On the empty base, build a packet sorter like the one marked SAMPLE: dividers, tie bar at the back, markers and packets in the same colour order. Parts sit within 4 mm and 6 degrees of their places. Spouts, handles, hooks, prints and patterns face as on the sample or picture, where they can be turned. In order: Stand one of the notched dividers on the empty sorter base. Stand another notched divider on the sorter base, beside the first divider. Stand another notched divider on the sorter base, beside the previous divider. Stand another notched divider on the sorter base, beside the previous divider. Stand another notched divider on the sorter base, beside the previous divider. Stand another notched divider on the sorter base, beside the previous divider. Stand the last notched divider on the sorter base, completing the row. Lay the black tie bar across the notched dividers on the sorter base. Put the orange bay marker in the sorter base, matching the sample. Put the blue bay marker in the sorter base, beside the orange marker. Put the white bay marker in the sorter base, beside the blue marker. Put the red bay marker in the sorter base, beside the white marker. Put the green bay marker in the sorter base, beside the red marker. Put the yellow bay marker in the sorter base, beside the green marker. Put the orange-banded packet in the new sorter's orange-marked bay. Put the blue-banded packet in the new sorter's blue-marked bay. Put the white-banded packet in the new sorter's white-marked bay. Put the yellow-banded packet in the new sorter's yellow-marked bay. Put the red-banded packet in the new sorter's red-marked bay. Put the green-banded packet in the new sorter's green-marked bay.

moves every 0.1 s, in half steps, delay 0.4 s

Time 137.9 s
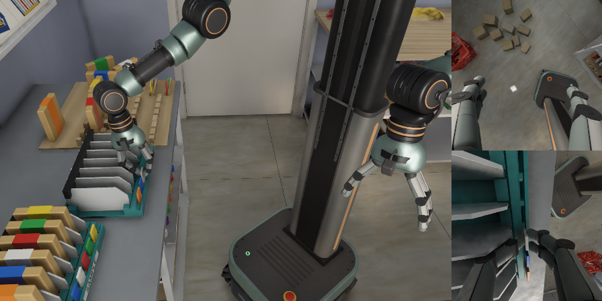C540 R439669431519598493598482506000t500490645i512507647m488507646e487577476 L575630364498598478423512563126t500575645i512426647m488426647e647560412

Rt500497500i500503500m500503500
Rt500496500i500504500m500504500
Rt500496500i500506500m500505500
Rt500498500
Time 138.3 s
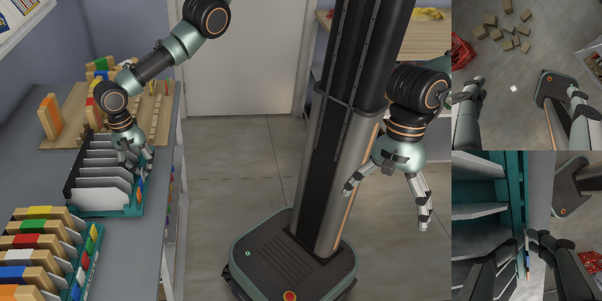C540 R439669432519598493598482506002t500489646i512508647m488508647e487577476 L575630364497598478423512563126t500575645i512426647m488426647e647560412

Rt500499500m500503500
hold
hold
hold
